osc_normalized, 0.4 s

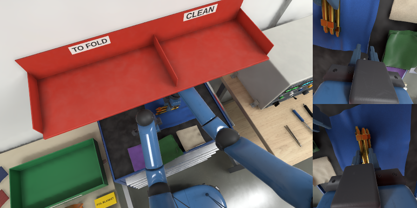R 667 21 41, -1 24 -97, 100 3 0, 24. L 569 116 34, 6 -24 -97, -100 -4 -5, 25. Base. Camera 249 197 991, 43 -11 -90, -29 -96 -2

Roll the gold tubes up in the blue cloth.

[0.000, 0.000, 0.000, 0.000, 0.000, 0.000, 0.61, -0.002, 0.002, 0.000, 0.000, 0.000, 0.000, 0.39, 0.000, 0.000, 0.000]
